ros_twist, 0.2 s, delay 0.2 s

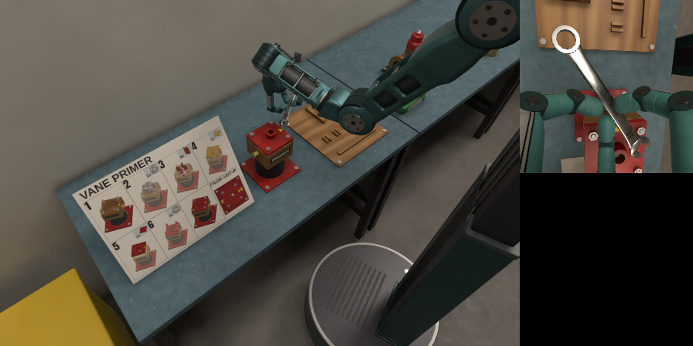R 490 -99 194, -28 -21 -94, -68 73 4, 13, tips 0 -13 135, 15 9 137, -12 7 134. Base. Camera 96 670 950, 34 -52 -78, -85 -53 -2

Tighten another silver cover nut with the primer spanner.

twist: {linear: {x: 0.180, y: 0.092, z: -0.002}, angular: {x: -0.05, y: 0.05, z: 0.64}}
gripper: {position: 0.000}
thumb: {thumb_x: 0.000, thumb_y: 0.000, thumb_z: 0.000}
index: {index_x: 0.000, index_y: 0.000, index_z: 0.000}
middle: {middle_x: 0.000, middle_y: 0.000, middle_z: 0.000}
cmd_vel: {linear: {x: 0.000, y: 0.000}, angular: {z: 0.00}}
